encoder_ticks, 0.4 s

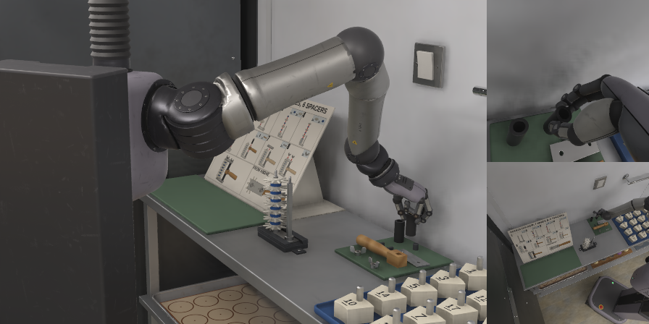R joints 127 46 11 98 60 50 -26, 532 -399 80, 36 4 -93, 12 -99 0, 15, tips 13 25 104, 20 52 105, 5 53 105, -8 35 48. Torso joints 780. Base. Camera -939 -747 593, 86 44 -26, 45 -89 0
3496,2572,2175,3160,2730,2613,1752,15,13,25,104,20,52,105,5,53,105,-8,35,48,780,0,0,2048

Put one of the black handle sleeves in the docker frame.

3667,2500,2225,3304,2862,2721,1686,1,14,35,101,20,48,105,5,48,103,-9,36,47,780,0,0,2048
